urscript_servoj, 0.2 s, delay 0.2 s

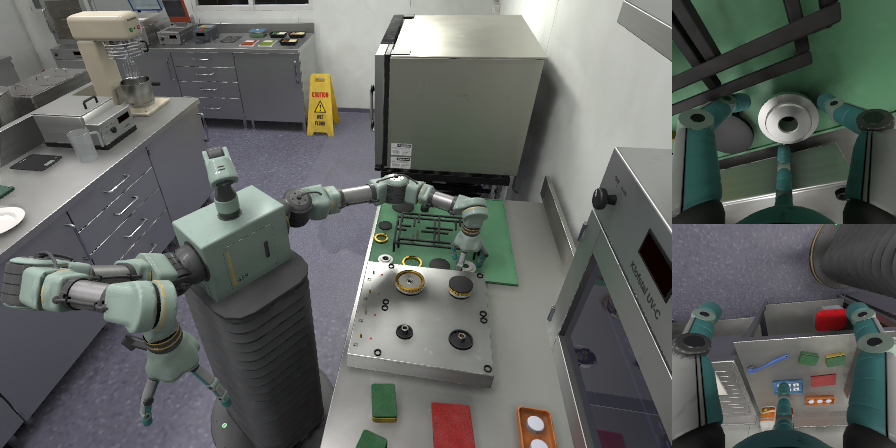R joints -22 134 39 96 -87 114 83, 416 -345 353, 0 0 -100, 0 100 0, 142, tips 0 -82 147, 71 41 147, -71 41 147. L joints 66 74 -65 64 -131 108 -1, 429 647 33, 0 0 -100, 71 70 0, 84, tips 0 50 147, 43 -25 147, -43 -25 146. Torso joints 393. Base. Camera 969 -428 1080, -60 53 -60, 68 73 -5
servoj([-0.3853, 2.3352, 0.6759, 1.6777, -1.5153, 1.9865, 1.4506]) # right
rq_move(0) # right
set_thumb([0.000, -0.082, 0.147]) # right
set_index([0.071, 0.041, 0.147]) # right
set_middle([-0.071, 0.041, 0.147]) # right
servoj([1.1579, 1.2996, -1.1345, 1.1216, -2.2900, 1.8887, -0.0242]) # left
rq_move(104) # left
set_thumb([0.000, 0.050, 0.147]) # left
set_index([0.043, -0.025, 0.147]) # left
set_middle([-0.043, -0.025, 0.146]) # left
set_torso([0.393])
set_base([0.000, 0.000, 0.0000])

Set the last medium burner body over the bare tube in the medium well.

servoj([1.1405, 1.2943, -1.1309, 1.1151, -2.2790, 1.8667, -0.0160]) # left
rq_move(106) # left
set_thumb([0.000, 0.048, 0.147]) # left
set_index([0.042, -0.024, 0.147]) # left
set_middle([-0.041, -0.024, 0.146]) # left
set_base([0.000, 0.000, -0.0001])
